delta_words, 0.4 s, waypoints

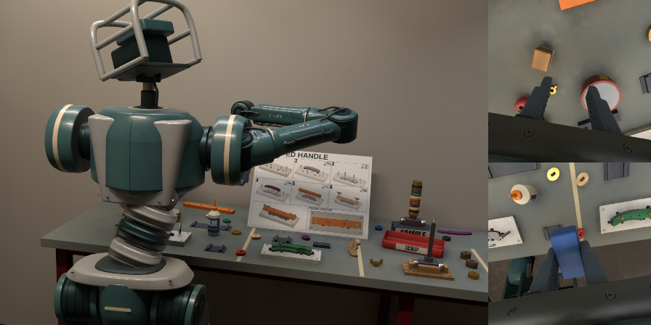R 6 361 1462, 0 100 1, 99 0 -12, 30. L -260 482 1776, 0 100 1, 66 1 -76, 47. Base. Camera 1388, 1 21 98, 100 -5 0

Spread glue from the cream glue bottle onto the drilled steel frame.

R left 1 down 1 tipaway 0 close 9 L right 0 tipaway 0 B477437537
